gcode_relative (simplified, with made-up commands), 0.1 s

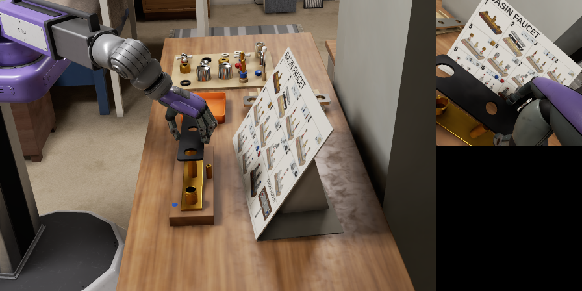R 626 -381 162, 1 3 -100, 99 12 1, 50, tips 14 15 122, 21 80 123, 5 80 123, -12 80 119, -28 76 107. Camera 832 -1481 824, -11 84 -53, 99 11 -4

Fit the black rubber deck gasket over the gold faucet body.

G91 G1 X-0.4 Y-3.1 Z-7.9 A0.0 B-0.1 C0.6 S35.1
